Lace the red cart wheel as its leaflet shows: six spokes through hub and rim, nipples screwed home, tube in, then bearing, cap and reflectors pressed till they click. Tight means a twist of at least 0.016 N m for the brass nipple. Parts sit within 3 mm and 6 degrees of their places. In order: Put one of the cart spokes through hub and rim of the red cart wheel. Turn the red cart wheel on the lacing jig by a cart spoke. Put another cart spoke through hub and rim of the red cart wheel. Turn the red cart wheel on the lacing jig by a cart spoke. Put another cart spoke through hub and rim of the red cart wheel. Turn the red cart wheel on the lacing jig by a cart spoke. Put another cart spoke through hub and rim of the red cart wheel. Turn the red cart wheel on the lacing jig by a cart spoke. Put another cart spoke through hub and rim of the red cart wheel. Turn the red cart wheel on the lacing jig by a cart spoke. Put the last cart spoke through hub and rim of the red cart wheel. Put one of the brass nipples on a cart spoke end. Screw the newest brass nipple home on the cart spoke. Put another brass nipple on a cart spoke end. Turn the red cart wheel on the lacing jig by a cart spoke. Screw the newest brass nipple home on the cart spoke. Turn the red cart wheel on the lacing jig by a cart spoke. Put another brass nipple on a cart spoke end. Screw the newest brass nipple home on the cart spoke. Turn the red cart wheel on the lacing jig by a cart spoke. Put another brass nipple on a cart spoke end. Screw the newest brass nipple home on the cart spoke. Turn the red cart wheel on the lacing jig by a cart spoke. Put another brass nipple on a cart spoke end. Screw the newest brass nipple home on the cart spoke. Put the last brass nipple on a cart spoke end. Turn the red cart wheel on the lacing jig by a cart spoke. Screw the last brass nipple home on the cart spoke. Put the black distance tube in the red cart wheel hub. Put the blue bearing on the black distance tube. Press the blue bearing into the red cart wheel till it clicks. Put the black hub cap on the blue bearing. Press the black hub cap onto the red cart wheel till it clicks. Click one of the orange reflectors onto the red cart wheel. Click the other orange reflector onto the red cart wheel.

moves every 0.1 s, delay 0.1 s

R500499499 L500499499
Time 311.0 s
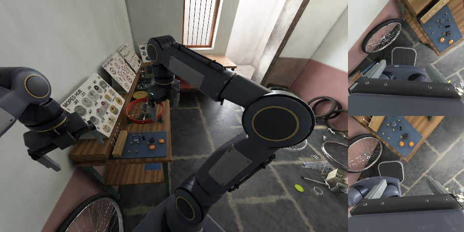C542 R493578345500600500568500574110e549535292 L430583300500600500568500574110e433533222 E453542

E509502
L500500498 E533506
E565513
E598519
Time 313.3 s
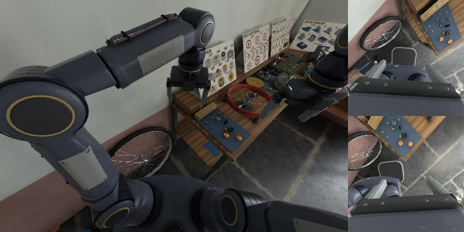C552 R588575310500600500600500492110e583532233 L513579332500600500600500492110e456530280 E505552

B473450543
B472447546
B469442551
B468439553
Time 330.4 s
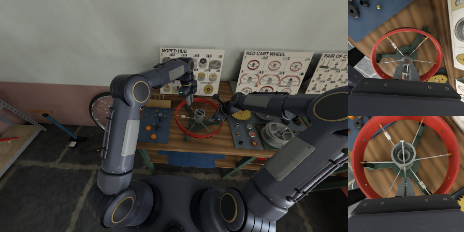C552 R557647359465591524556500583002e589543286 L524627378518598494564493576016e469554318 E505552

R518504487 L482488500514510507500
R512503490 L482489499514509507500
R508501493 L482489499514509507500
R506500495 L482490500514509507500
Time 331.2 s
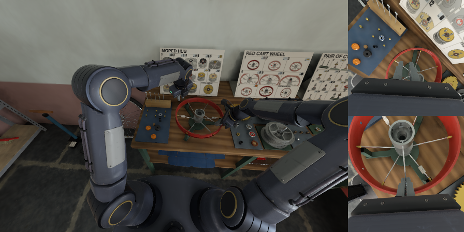C552 R566649354465591523556500583002e593543282 L509619379501594534586482548016e462538301 E505552

L481497503514509507500e490491486
R500500498 L481498504515510507500
L481500505514509507500
L481501506514509507500
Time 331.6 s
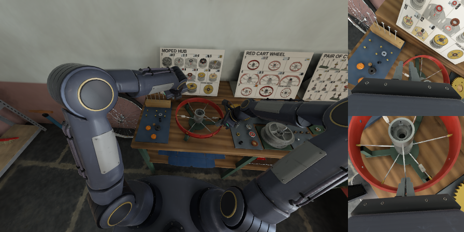C552 R566649353465591523556500583002e593543282 L501618382498584554593483531016e458535294 E505552

L481503507514510506500
L480505508514510506500
L481507508514509507500
L482508509514509507500
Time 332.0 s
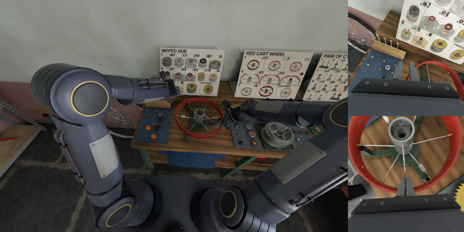C552 R566649353465591523556500583002e593543282 L492621386499569572599488512016e460533290 E505552

L483508508512508506500
L486508507509507505500
L489507506507505504500
L489507507507505503500
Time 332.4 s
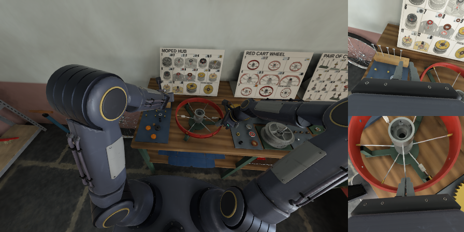C552 R566649353465591523556500583002e593543282 L486625389502561579600494502016e465534290 E505552

L489507510508505503500
L489512517509506504500
L492518524508506503500e478521537
L496522529505504502500e481525540
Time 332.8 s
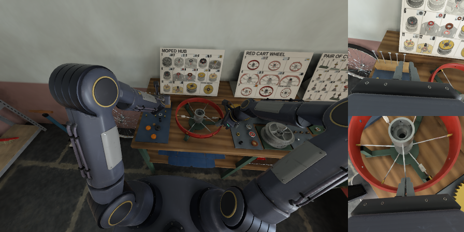C552 R566649353465591523556500583002e593543282 L482632398506551586600500493016e456539303 E505552

L500518526e488522531
L501510514
hold
hold
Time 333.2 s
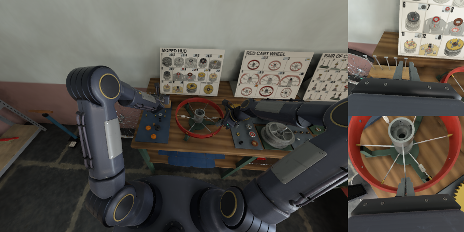C552 R566649353465591523556500583002e593543282 L482636403506550586600500493016e453545311 E505552

hold
R495499492500507500500 L500503506e496506507
R491499485500515500500 L500506512e493511513
R488499483500518500500 L499507514
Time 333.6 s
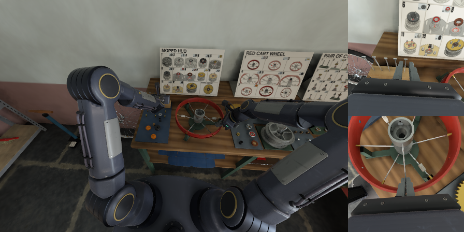C552 R564649350469591529567500574002e591541279 L482638407506550586600500493016e451547313 E505552

R487499483500518500500 L500506512500500499484
R486499484499518501500 L500504507
R485500485499518500500 L500501502
R484500486499518500500
